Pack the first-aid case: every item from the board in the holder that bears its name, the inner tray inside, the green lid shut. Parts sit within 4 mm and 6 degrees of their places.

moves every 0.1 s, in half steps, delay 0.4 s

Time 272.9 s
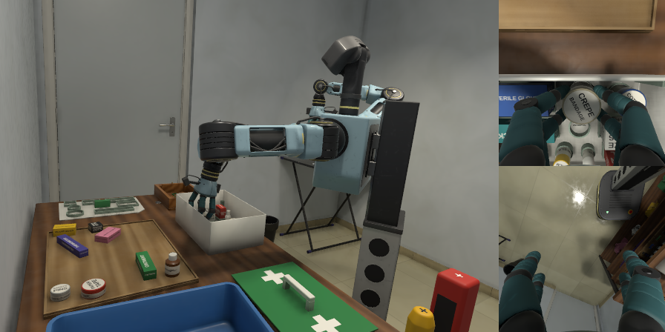C511 R579527621500600500453500412112t519434631i519566631m481566631r481434631e651483596 L463596505480597488448500586030t519523630i519476630m481475631r481525631e482523438

L500512498
L500514498
L499500498
hold
hold
hold
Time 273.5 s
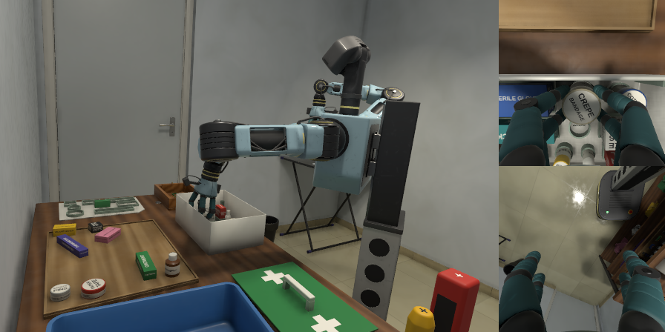C511 R579527621500600500453500412112t519434631i519566631m481566631r481434631e651483596 L463597505480597488448500586030t519523630i519476630m481475631r481525630e482523438

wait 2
L500494498
L501488496
hold
L502492499
hold
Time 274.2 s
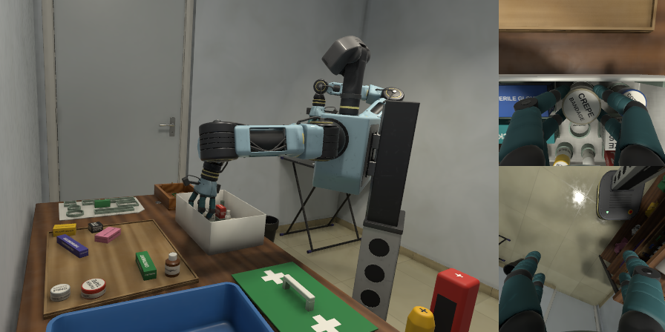C511 R579527621500600500453500412112t519434631i519566631m481566631r481434631e651483596 L463596505480597488448500586030t519523630i519476630m481475631r481525630e482523438

hold
hold
hold
L502500500500498498500
L504502501i501522493m501525491r501476491
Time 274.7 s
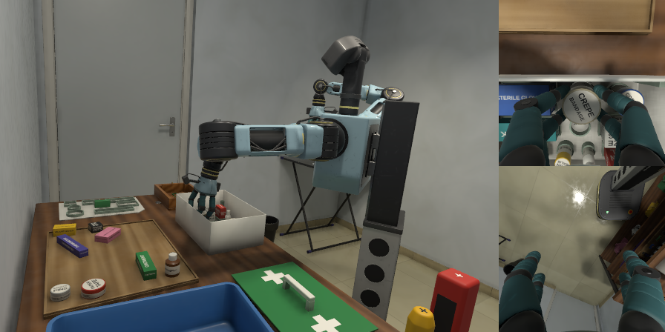C511 R579527621500600500453500412112t519434631i519566631m481566631r481434631e651483596 L463595505480597488448500586030t519523630i519476630m481475631r481525630e482523437

L504506501i501522493m501525491r501476491
L504508501i501522493m501525491r501476491
L502510499i501522492m501525491r501476491
L502512499i501522492m501525491r501476491
L500514498i501522492m501525491r501476491
L500512498t499488497i501522492m501525491r501476491
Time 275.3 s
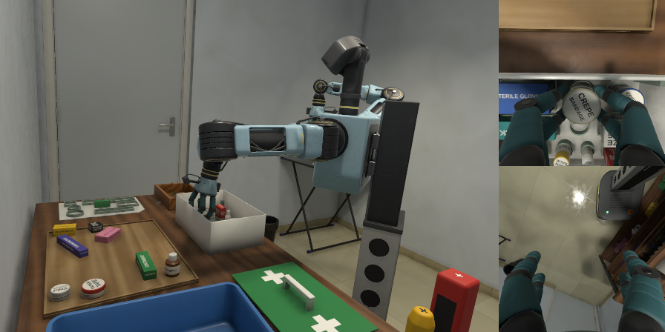C511 R579527621500600500453500412112t519434631i519566631m481566631r481434631e651483596 L463596505481598488448500585030t519523630i519476630m481475631r481525630e482523438

L500510498i501522492m501525491r501476491
L502506499t499490498i501518494m501521493r501479493
Lt499488497i501521493m501523492r501477492
L500500498t499487496i501522492m501525491r501476491
Li501522492m501525491r501476491
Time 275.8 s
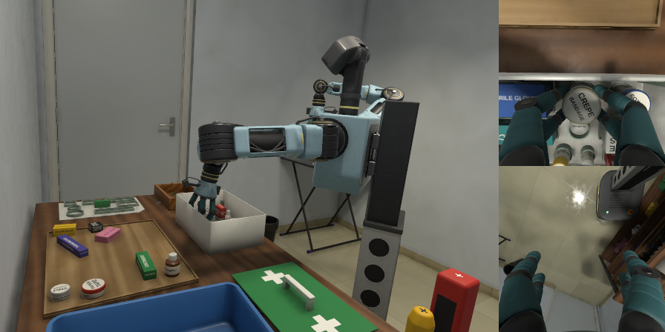C511 R579527621500600500453500412112t519434631i519566631m481566631r481434631e651483596 L463598505481598488448500585030t519523630i519476630m481475631r481525630e482524438

Li501522492m501524491r501476491
L500500498i501522492m501524491r501476491
Li501522492m501525491r501476491
Li501522492m501525491r501476491
Lt500492498i501515496m501516495r501484495
Lt500498499i500503499m500504499r500496499
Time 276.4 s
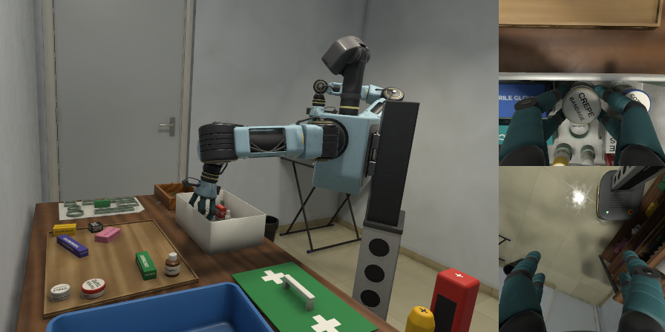C511 R579527621500600500453500412112t519434631i519566631m481566631r481434631e651483596 L463598505482598488448500585030t519523630i519476630m481475631r481525630e482524438

Lt500502500i500498500m500498500r500502500
Lt500504500i500497500m500497500r500503500
Lt500504500i500496500m500496500r500504500
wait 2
Lt500502500m500499500
L502494499i500498500
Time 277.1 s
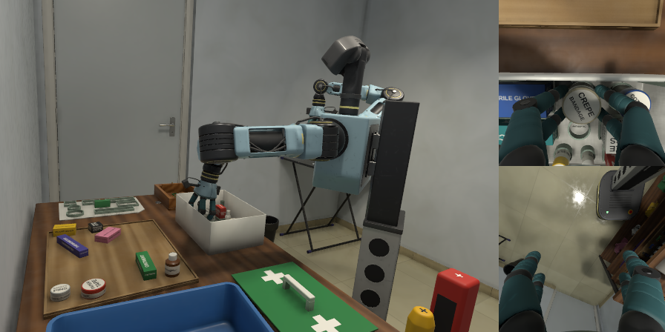C511 R579527621500600500453500412112t519434631i519566631m481566631r481434631e651483596 L463598505481598488448500585036t519526631i519473631m481472631r481528630e482524438

L502480499t500502500
L502462500r500501501
L505446503
L508430502i500501500r500500501
L505408495500500498500t499495500i500508499m500508499r500492499
L500396471t499499501i500501501m500501501r500499500
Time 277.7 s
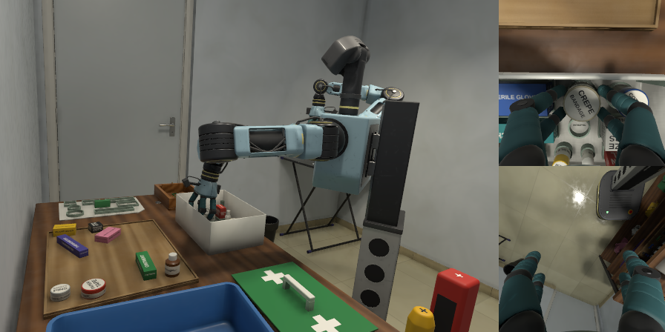C511 R579527621500600500453500412112t519434631i519566631m481566631r481434631e651483596 L463596505481598488448500585043t519530630i519470631m481470631r481530630e482524438

L497404425503500495500t500494500i500510499m500510499r500489498
L493426381504498493500t500499500i500501500m500501500r500498500
L490452350507498489500t500499500i500499500m500500501r500500501
L489474337507498487500m500497501r500503501
L487490335507498487500
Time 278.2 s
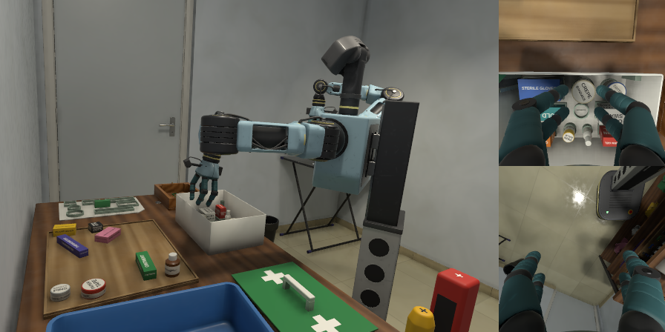C511 R579528621500600500453500412112t519434631i519566631m481566631r481434631e651483596 L464579503482598489448500585038t518528631i519473631m481473631r481527631e483518435

L487502335505498487500
L489514335505498487500r500501500
L490524340505498489500
L492536350505498489500e587514454
Re500504500 L492546369504498491500e569514469
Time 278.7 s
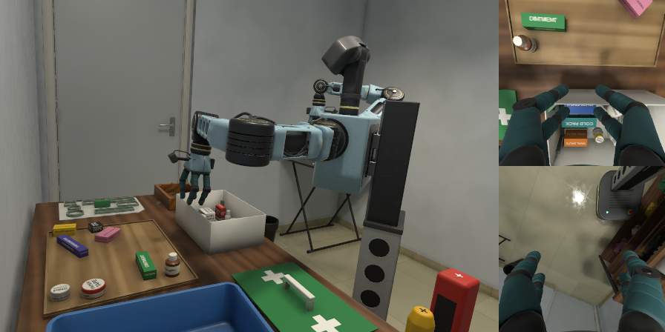C511 R579527620500600500453500412112t519434631i519566631m481566631r481434631e651483596 L461570471489599495447499585037t518526631i519473631m481474631r481526631e500518409

L493554396
L495556425501500496500
L498554454
L500542475500500498500
L502526490
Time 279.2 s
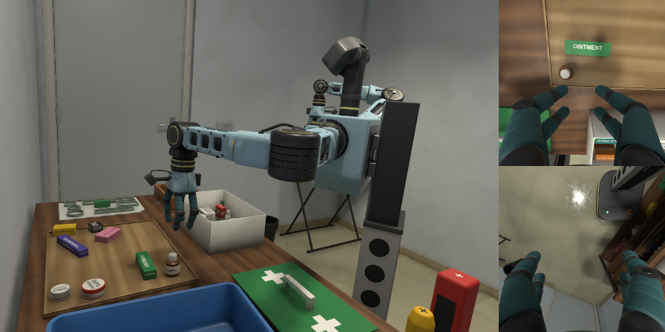C511 R579527620500600500453500412112t519434631i519566631m481566631r481434631e650483596 L459577440498600500446499584037t518526631i519473631m481473631r481527631e521521395

hold
L502502499
hold
hold
L500518498
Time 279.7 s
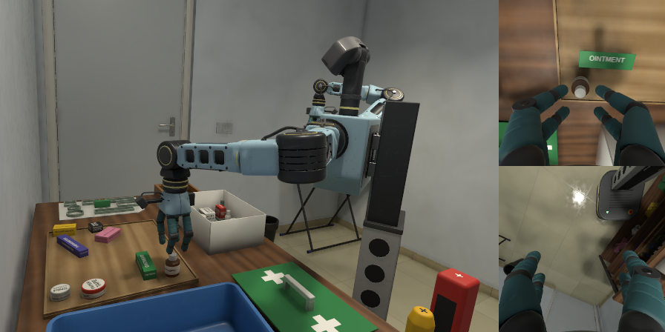C511 R579527621500600500453500412112t519434631i519566631m481566631r481434631e650483597 L459587432500600500446500584037t518526631i519473631m481473631r481527631e524521394

L500538498
L500554498
L500556498
L502546499
L502534499500498502500t500495500i500504500m500505500r500495500
L502518499
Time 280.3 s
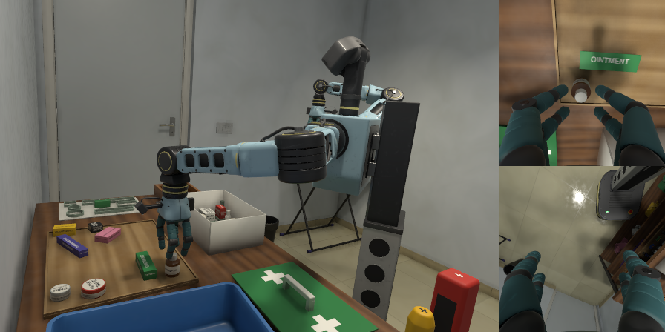C511 R579527621500600500453500412112t519434631i519566631m481566631r481434631e650483596 L458591431500600500446500584037t518526631i519473631m481473631r481527631e524521394

L502508499t500495500m500506500r500494500
L502502500500500500500t500495500i500504501m500506500r500494500
Lt500495500i500504501m500505500r500494500
Lt500495500i500504500m500505500r500495500
Lt500495500i500505500m500506500r500494500
